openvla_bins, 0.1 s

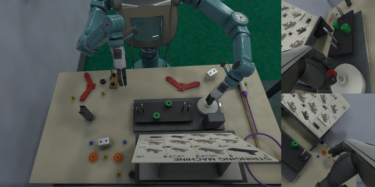R -76 -96 802, 9 47 88, 0 88 -47, 96, tips 15 -12 123, 21 106 124, 4 106 125. L 375 34 899, 7 48 87, 76 -59 26, 13, tips 15 -33 124, 24 -62 125, 7 -61 125. Base. Camera 972, -9 -47 -88

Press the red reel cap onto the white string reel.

128 128 128 128 128 128 255 128 128 128 128 128 128 128 128 128 128 130 131 127 128 128 0 128 128 128 128 128 128 128 128 128 128 128 128
